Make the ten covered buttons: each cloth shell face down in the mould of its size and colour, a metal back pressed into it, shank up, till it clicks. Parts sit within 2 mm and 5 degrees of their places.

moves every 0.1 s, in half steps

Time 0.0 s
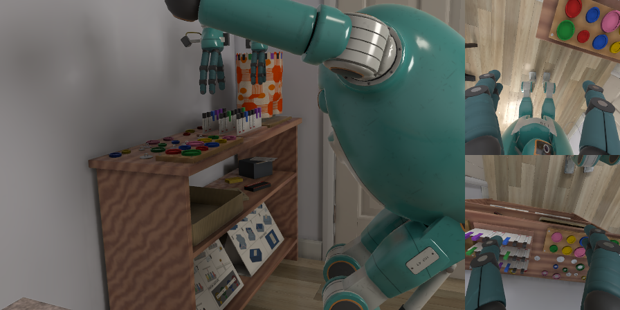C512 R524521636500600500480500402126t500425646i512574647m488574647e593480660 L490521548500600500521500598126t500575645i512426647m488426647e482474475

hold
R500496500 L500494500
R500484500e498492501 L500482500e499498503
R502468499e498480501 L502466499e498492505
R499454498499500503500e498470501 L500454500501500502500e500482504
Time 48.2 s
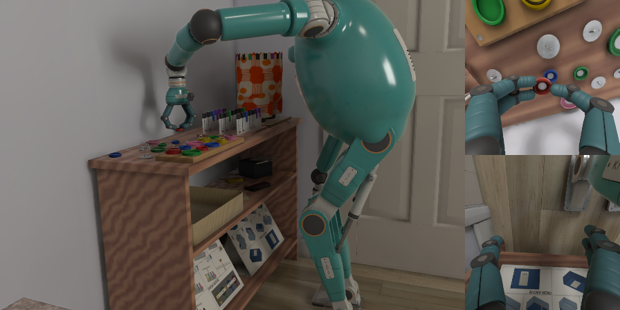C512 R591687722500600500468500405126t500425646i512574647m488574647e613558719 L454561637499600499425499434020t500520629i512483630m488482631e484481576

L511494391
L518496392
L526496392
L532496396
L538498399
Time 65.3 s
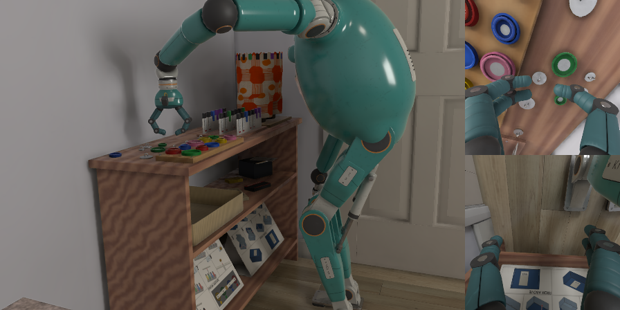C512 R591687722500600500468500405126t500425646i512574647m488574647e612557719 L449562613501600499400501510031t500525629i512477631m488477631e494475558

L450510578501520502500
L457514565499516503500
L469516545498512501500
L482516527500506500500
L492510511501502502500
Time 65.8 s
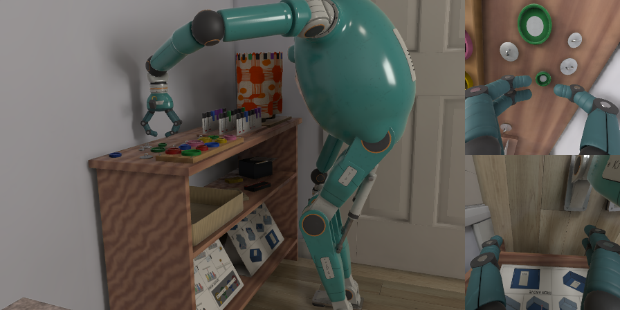C512 R591687722500600500468500405126t500425646i512574647m488574647e612557719 L440565626500600499402501521031t500525629i512477631m488477631e486482573

hold
hold
hold
L502518499
L503534501502500499500
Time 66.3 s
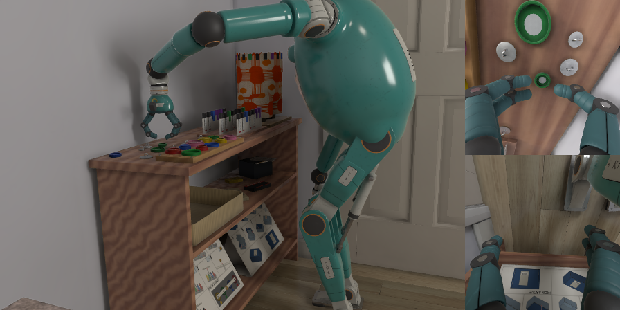C512 R591687722500600500468500405126t500425646i512574647m488574647e612557719 L441568626500600499402500521031t500525629i512477631m488477631e486483573

L503534501
L500522500
L500510500
L500504500
hold
hold
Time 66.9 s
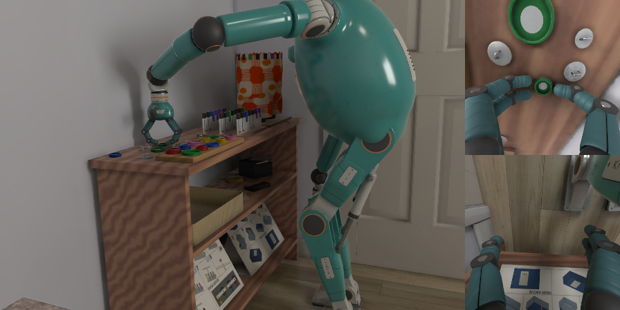C512 R591687722500600500468500405126t500425646i512574647m488574647e612557719 L441572626500600500402500521031t500525629i512477631m488477631e486486574

Lt500494500i500504500m500504500
Lt500493500i500505500m500505500
Li500505500m500505500
Li500505500m500505500
Lt500503500i500505500m500501500
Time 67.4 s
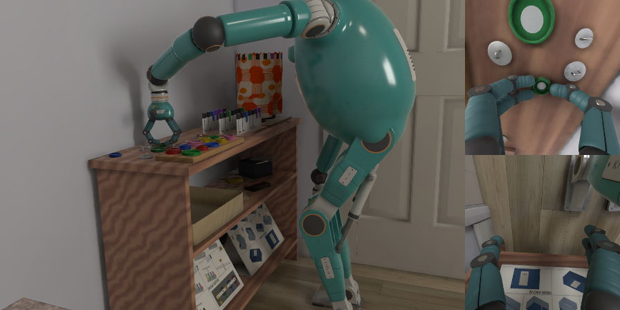C512 R591687722500600500468500405126t500425646i512574647m488574647e612557719 L441572626500600500402500521021t500519630i512481631m488481631e486486574

Lt500501499i500501499m500502499
Lt500498498i500502498m500502498
hold
L500498500t500497499m500502499
L500492500m500503499
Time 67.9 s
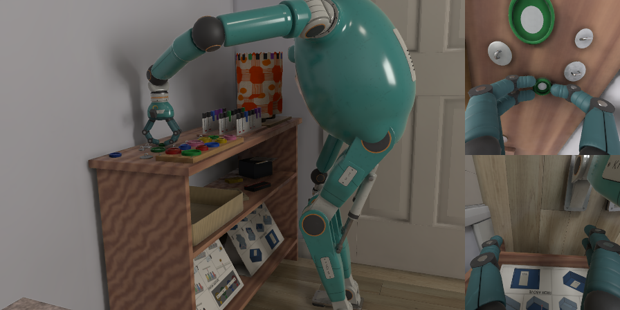C512 R591687722500600500468500405126t500425646i512574647m488574647e612557719 L441572626500600500402500521021t500520629i512482630m488482630e486486574

L503484501500502500500t500497499i500502500e497484499
L515472503m500504499
L530460507500504500500t500496499
L555462510500508500500i500503499
L574468513500512500500
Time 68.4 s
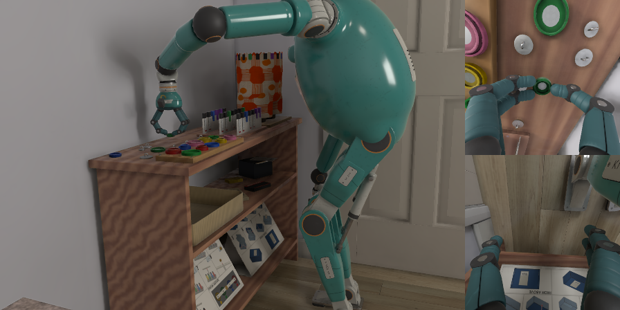C512 R591687722500600500468500405126t500425646i512574647m488574647e612557719 L450564628500600500403500526021t500520629i512483631m488482631e487480570

L584478515500512500500t500496498m500505498
L588486518499512498500
L588492518499512498500t500495498i500504499
L588494518500512500500
L581498517500512500500i500504498
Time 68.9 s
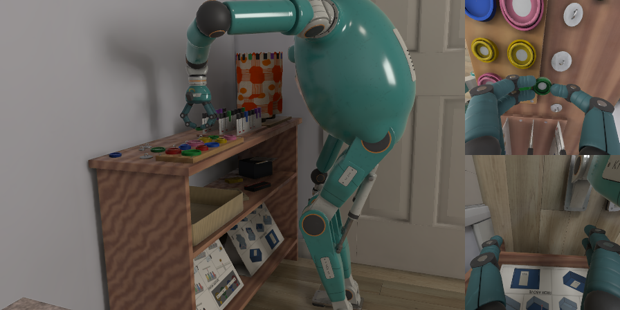C512 R591687722500600500468500405126t500425646i512574647m488574647e612557719 L474560633499600500407499537021t500520630i512483631m488482631e490477564

L567502513499510498500m500506498
L548508509501506497500e497500504
L528510506501504497500
L513506503
hold
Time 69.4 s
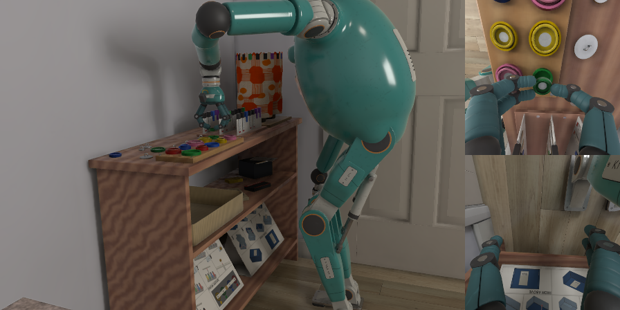C512 R591687722500600500468500405126t500425646i512574647m488574647e613558719 L483562634500600500409500541021t500520630i512483631m488482631e490478565

hold
hold
L498518501
L498532501
L500528500
L499516498
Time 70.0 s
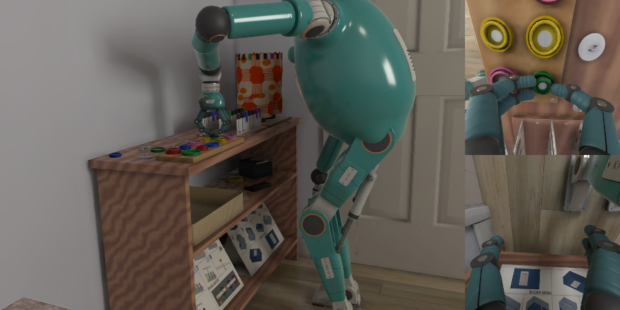C512 R591687722500600500468500405126t500425646i512574647m488574647e613558719 L483567634500600500409501541021t500520630i512483631m488482631e489481566

L500508500
hold
L500502500
hold
Lt500496498i500503499m500504498
L500502500t500499499i500501499m500501499
Lt500501500i500499500m500499500
Lt500502500i500498500m500498500
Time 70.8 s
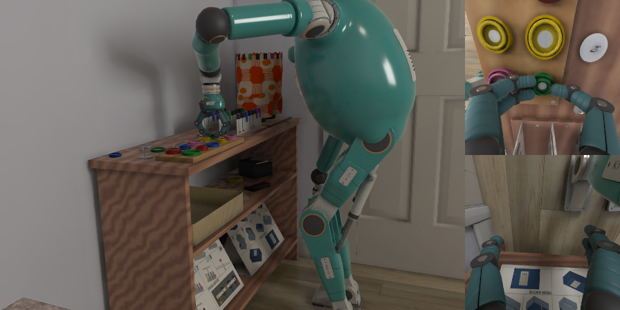C512 R591687722500600500468500405126t500425646i512574647m488574647e613558719 L483568634500600500409500541021t500520629i512483631m488482631e489481566

L500498500t500504500i500496500m500496500
L498488501t500505500i500495500m500495500
L496478506501502502500i500494500m500494500
L488472524500510500500t500502500i500496500m500496500
L475472544500518500500m500498500
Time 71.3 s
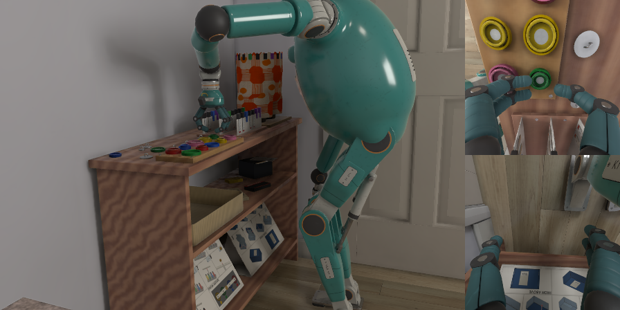C512 R591687722500600500468500405126t500425646i512574647m488574647e613558719 L482564637500600500410500544032t500525629i512476631m488476631e488480567

L464486566500524500500
L458500576500528500500
L462512574502528499500
L467516562502524499500
L476518541501516502500
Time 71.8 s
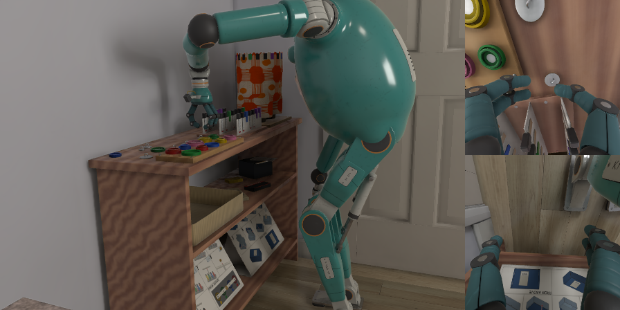C512 R591687722500600500468500405126t500425646i512574647m488574647e613558719 L472564655501600500423501564033t500526629i512476631m488475631e482484584

L488520524501508502500
L496514509
L498504501
L500500500500500500500
L500500500
L500502500
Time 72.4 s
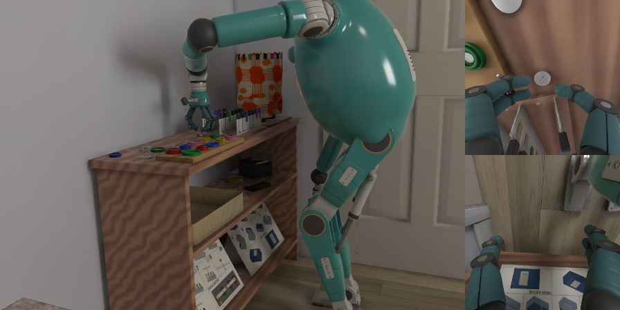C512 R591687722500600500468500405126t500425646i512574647m488574647e613558719 L470567658501600500426500567033t500526629i512476631m488475631e481486588

L502518499
L503534501500502500500e501512506
L503534501
L500522500
L499512498
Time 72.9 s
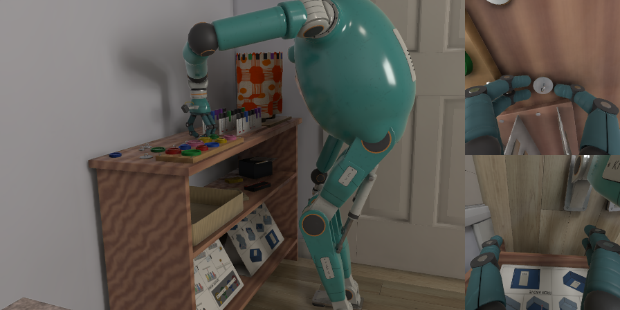C512 R591687722500600500468500405126t500425646i512574647m488574647e613558719 L471573658501600500427500568033t500526629i512476631m488475631e481489589

hold
hold
Lt500495500i500504500m500505500
L501500502t500494500i500505500
Li500505500m500505500
Lt500497500i500505500m500505500
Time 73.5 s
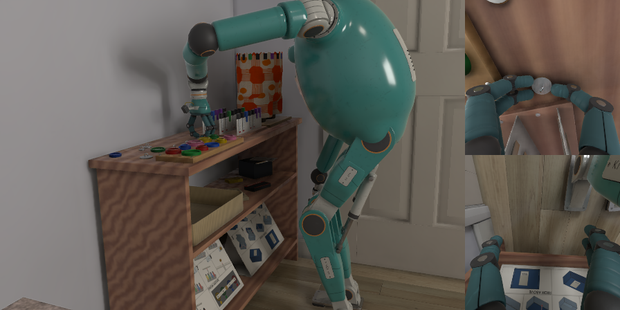C512 R591687722500600500468500405126t500425646i512574647m488574647e613558719 L471573658501600500427500568023t500520629i512480631m488480631e481489589

Lt500498500i500505500m500505500
Lt500503500i500501500m500502500
Lt500500499i500502499m500502499
Lt500498498i500502498m500502498
Lt500494497i500505497m500505497
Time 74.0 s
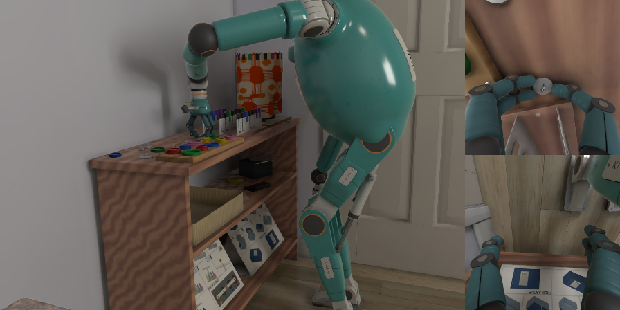C512 R591687722500600500468500405126t500425646i512574647m488574647e613558719 L471573658501600500427500568022t500521629i512482631m488482631e481489589

Li500505498m500505498
hold
hold
hold
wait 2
L502492499
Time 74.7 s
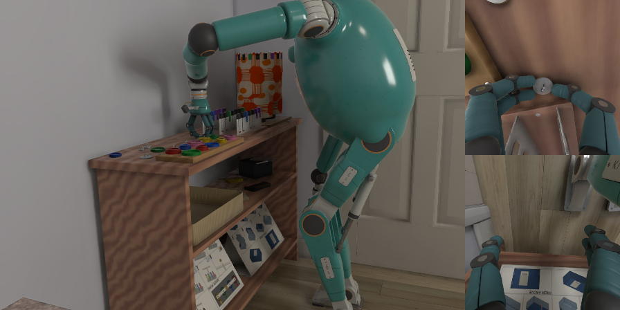C512 R591687722500600500468500405126t500425646i512574647m488574647e613558719 L471573658501600500427500568022t500521629i512482631m488482631e481489589

L503480496
L512466485
L525456469500502500500
L543456448500506500500
L559464431500508500500
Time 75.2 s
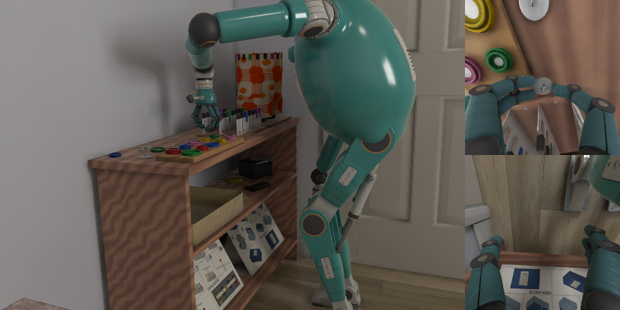C512 R591687722500600500468500405126t500425646i512574647m488574647e613558719 L478563650500600501429500570022t500521630i512482631m488483631e483483581

L569474424498508501500
L568482422498508501500e531468430
L564490427499508498500e534470435
L555496440499506498500
L538504456
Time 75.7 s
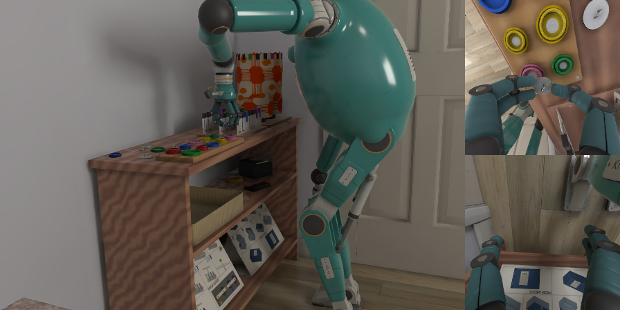C512 R591687722500600500468500405126t500425646i512574647m488574647e613557719 L495560630500600500433500574022t500521630i512482631m488482631e491476562

L523510475499502498500
L510508488
hold
L500500500
hold
L500502500
L500516500
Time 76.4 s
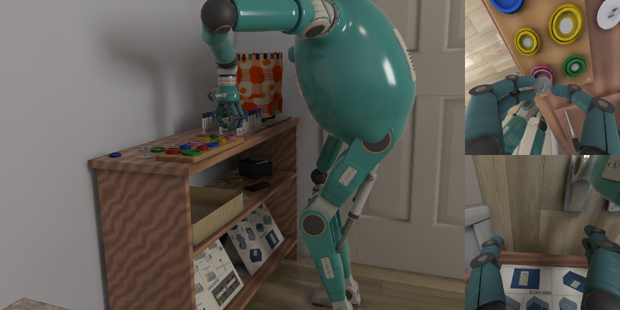C512 R591687722500600500468500405126t500425646i512574647m488574647e613557719 L497561628500600500434500575022t500521630i512482631m488483631e493476559

L502528499
L502526499
L500516500
L500508500
hold
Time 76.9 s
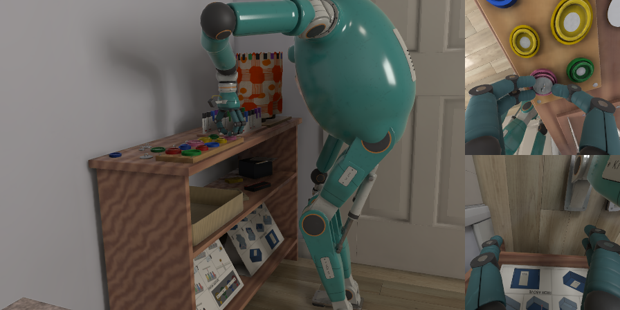C512 R591687722500600500468500405126t500425646i512574647m488574647e613557719 L497566628500600500434501575022t500521630i512482631m488483631e493479560

hold
L500498500t500496498i500504499m500504499
L500496500t500498499i500501499m500501499
L500492500t500501500i500499500m500499500
L502488499t500502500i500498500m500498500
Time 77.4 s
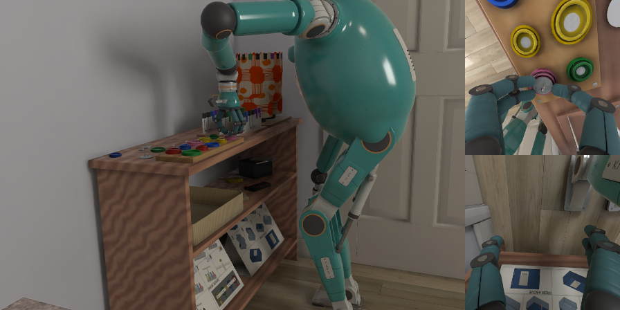C512 R591687722500600500468500405126t500425646i512574647m488574647e613557719 L497566628500600500434500575022t500521630i512482631m488482631e493479559

L509484491t500504500i500496500m500496500
L515486481t500504500i500494500m500494500
L517494480
L516502483t500501500
L510514488
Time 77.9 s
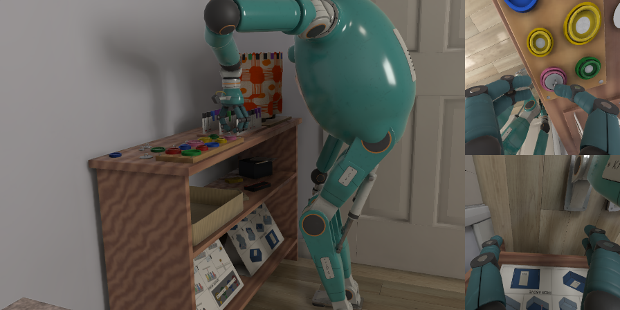C512 R591687722500600500468500405126t500425646i512574647m488574647e613557719 L501563624500600500434500575032t500526629i512476631m488477631e496476556

L502526495
L501532497
L503536496497500499500e492518511
L505534493t500503507
L507528492t500505509
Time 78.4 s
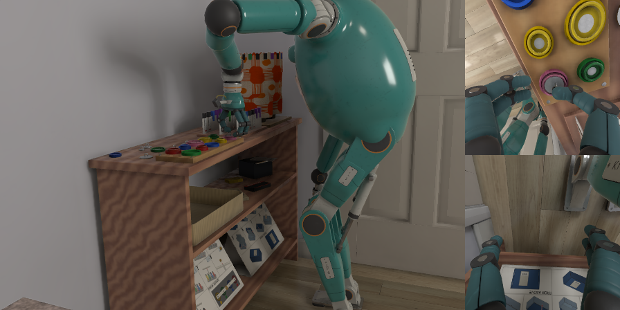C512 R591687722500600500468500405126t500425646i512574647m488574647e612557719 L500566625497600502434497575029t500521622i512476631m488476631e496477556

L509512491t500506511
L509498491t500507512
L505484493t500507511
L503478496t500506509
L498482501
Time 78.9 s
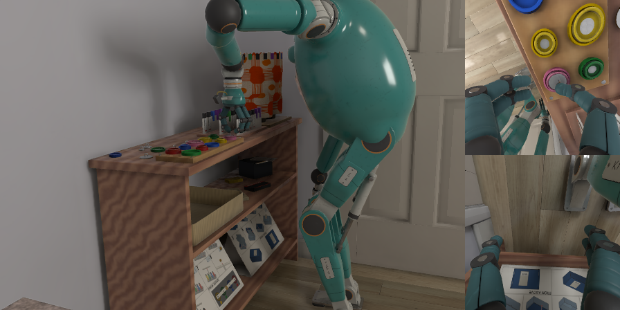C512 R591687722500600500468500405126t500425646i512574647m488574647e613558719 L501563623499600500434500575036t500529634i512476631m488476631e496475555

Lt500499498
Lt500496495
Lt500496495
L500498500t500498497
L495486507500504500500
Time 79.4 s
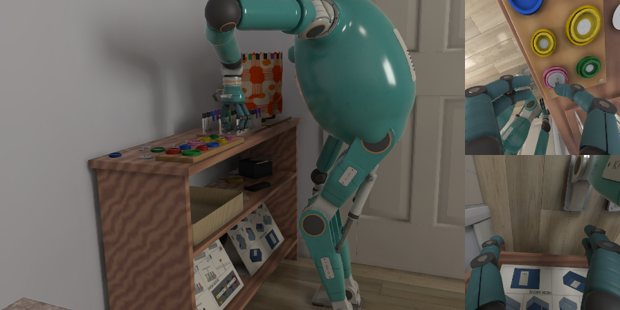C512 R591687722500600500468500405126t500425646i512574647m488574647e613558719 L501561623500600499434500575033t500526631i512476631m488476631e496474555

L487470518500508500500
L473462539500518500500
L458460558500528500500
L449462571500532500500e460492561
L444464579500536500500e459492568
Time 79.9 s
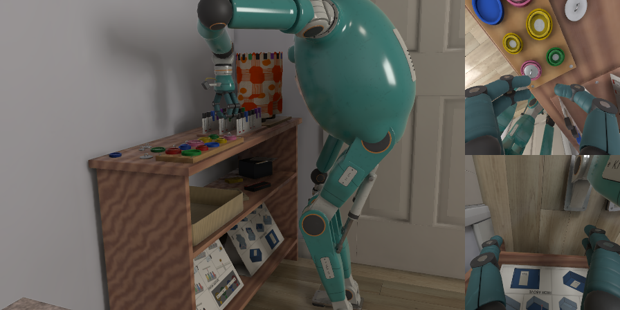C512 R591687722500600500468500405126t500425646i512574647m488574647e613558719 L492552636500600500450500587033t500526630i512476631m488476631e490472564

L445468580500538500500e462496571
L444468579500538500500
L442470579500538500500
L441472582500536500500
L446478575501534502500
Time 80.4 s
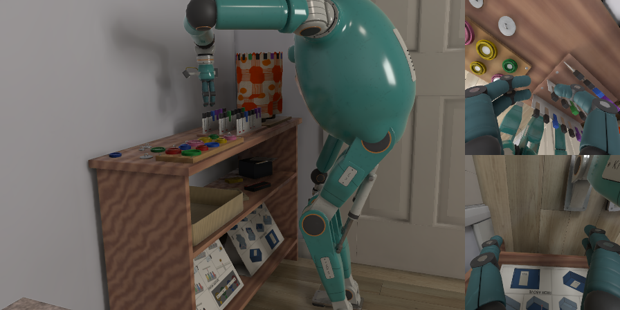C512 R591687722500600500468500405126t500425646i512574647m488574647e613557719 L476543658500600499483501599033t500526630i512476631m488476631e481472585

L456486563501530502500
L467494546501522502500
L479502529500514500500
L489504513
L497502504501502502500
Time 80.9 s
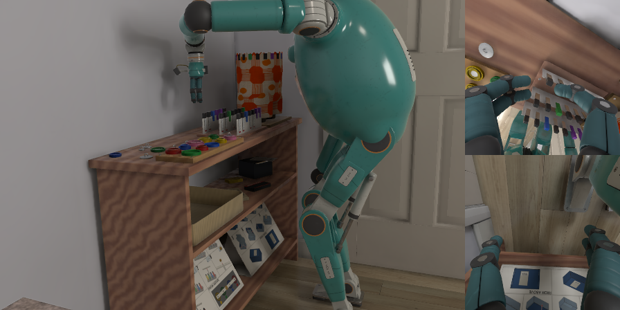C512 R591687722500600500468500405126t500425646i512574647m488574647e613557719 L468542669500600499502501600033t500526630i512476631m488476631e479473597

hold
hold
B500500499
B500498490
B499494474
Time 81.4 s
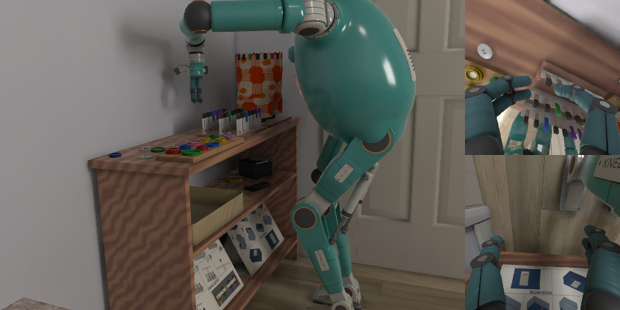C512 R592687722500600500467500406126t500425646i512574647m488574647e613557720 L469542671500600500503500600033t500526630i512476631m488476631e478473598

B499489457
B499486445
B498485438
B498485438
B498486443
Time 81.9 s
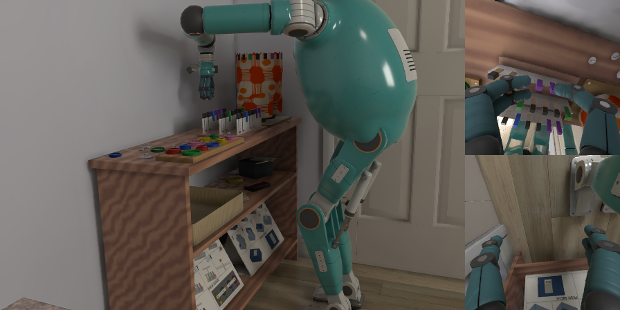C512 R609687728500600500449500414126t500425646i512574647m488574647e629557721 L478542703500600500523501597033t500526630i512476631m488476631e472473630

B499489455
B500493470
B500497488
hold
hold
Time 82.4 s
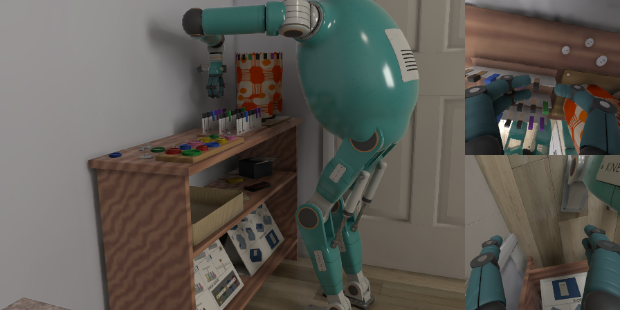C512 R617687730500600500441500420126t500425646i512574647m488574647e637557721 L484542717499600500533501595033t500526630i512476631m488476631e472473645

hold
hold
L504506512
L508512525500504500500
L513522543501510502500
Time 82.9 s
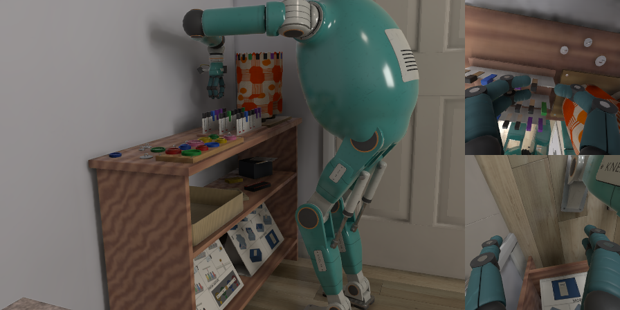C512 R617687729500600500441500419126t500425646i512574647m488574647e637557721 L485543719500600500534500594033t500526630i512476631m488476631e472474647

L518532561501514502500
L520540578500522500500
L520544587500530500500
L518544583503534501500
L515540578503536501500
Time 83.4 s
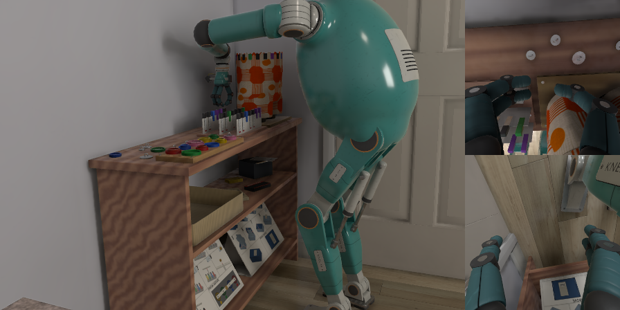C512 R617687729500600500441500419126t500425646i512574647m488574647e637557721 L490554740499600500555500584033t500526630i512476631m488476631e480482667

L513538572503536501500
L512538568503536501500
L510536558501532502500
L507530548501528502500
L506526533503520501500
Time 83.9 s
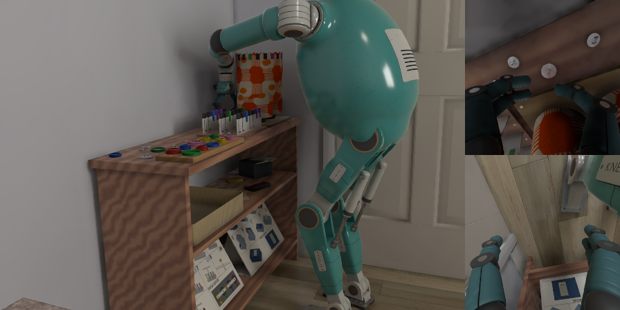C512 R617687729500600500441500419126t500425646i512574647m488574647e637557721 L493563757500600501578500563033t500526630i512476631m488476631e494488684

L503522519503512501500
L500512509
L499504503500502500500
L500500500
hold
L502502499
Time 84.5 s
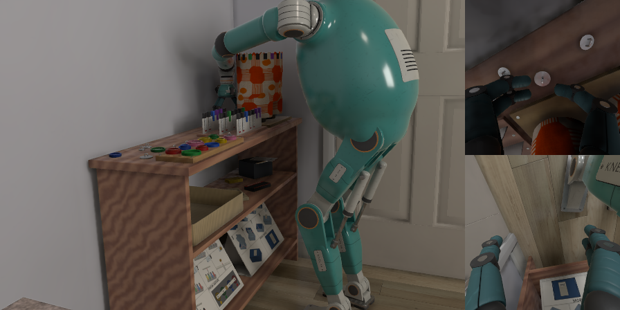C512 R617687729500600500441500419126t500425646i512574647m488574647e637557721 L494566760500600502582499558033t500526630i512476631m488476631e497490687

L500518500
L501536497
L502534499
L500522500
L500512500
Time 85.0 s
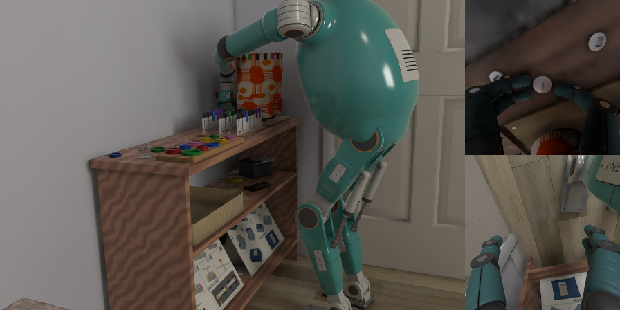C512 R617687729500600500441500419126t500425646i512574647m488574647e637557721 L494573760500600502581499558033t500526630i512476631m488476631e499494687

hold
hold
hold
Lt500492500i500505500m500505500
L500498500t500490500
Lt500496500i500505500m500505500
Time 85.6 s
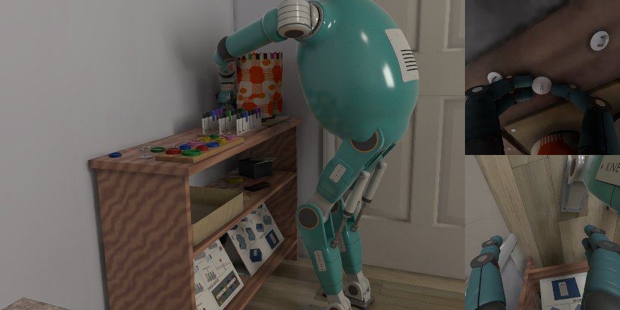C512 R617687729500600500441500419126t500425646i512574647m488574647e637557721 L494573760500600502581499558023t500519630i512479631m488480631e499494687

Lt500498500i500505500m500505500
Lt500503499i500501499m500501499
Lt500499498i500502499m500502499
Lt500497497i500502498m500502498
Lt500495497i500505498m500505498
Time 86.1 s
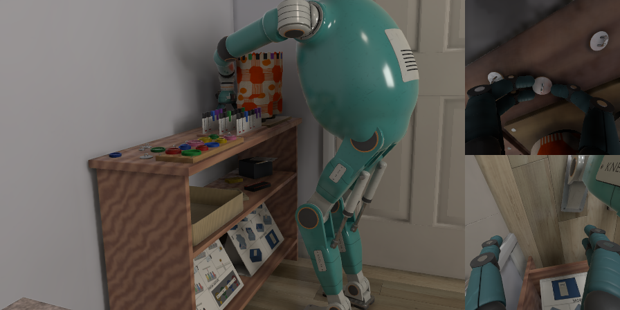C512 R617687729500600500441500419126t500425646i512574647m488574647e637557721 L494573760500600502581499558022t500520629i512481630m488481631e499494687

hold
hold
hold
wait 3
L500496500
L500488500
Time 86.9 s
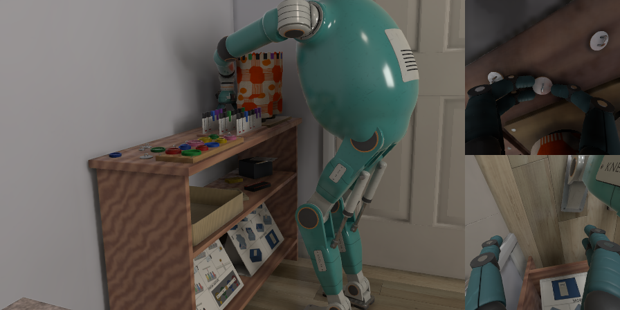C512 R617687729500600500441500419126t500425646i512574647m488574647e637557721 L494573760500600502581499558022t500521629i512481630m488482630e499494687

L499472494500496500500
L498452483500492500500
L493436465500482500500
L489432440499468498500
L485442418499460498500
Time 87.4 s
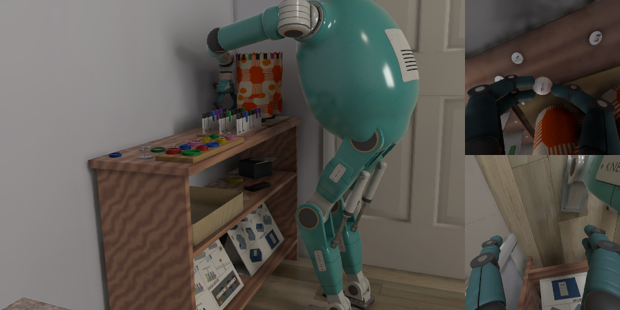C512 R617687729500600500441500419126t500425646i512574647m488574647e637557721 L493559752499600502572499569022t500521629i512481630m488482630e488486678

L483454405499456498500
L482466399499454498500
L483476396498456496500
L482482395498460496500
L482486395497462499500
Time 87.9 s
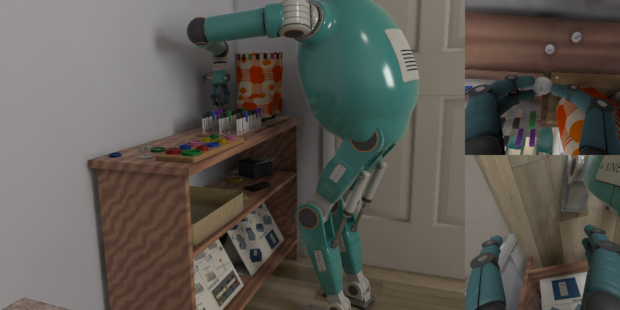C512 R617687729500600500441500419126t500425646i512574647m488574647e637557721 L488550724500600502538499592022t500521629i512481630m488482630e474479651

L484490394497464499500
L484494394497466499500e486478399
L484498394499468498500e495476399
L484500391499472498500
L484500394497476499500
